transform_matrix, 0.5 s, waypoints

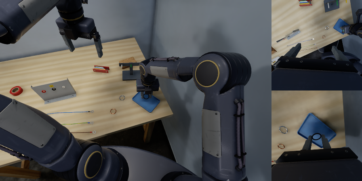R 463 82 53, -2 -1 -100, 33 -95 0, 33. L 400 324 361, 0 0 -100, 0 -100 0, 110. Camera 42 22 705, 55 16 -82, 28 -96 0
right matrix: 0.945 0.327 -0.024 0.463 0.327 -0.945 -0.010 0.082 -0.026 0.001 -1.000 0.053; gripper: 0.033
left matrix: 1.000 0.000 -0.002 0.400 0.000 -1.000 -0.001 0.324 -0.002 0.001 -1.000 0.361; gripper: 0.110

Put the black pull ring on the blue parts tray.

right matrix: 0.940 0.327 -0.101 0.464 0.326 -0.945 -0.032 0.082 -0.105 -0.003 -0.994 0.041; gripper: 0.000
left matrix: 1.000 0.000 -0.001 0.400 0.000 -1.000 -0.001 0.324 -0.001 0.001 -1.000 0.361
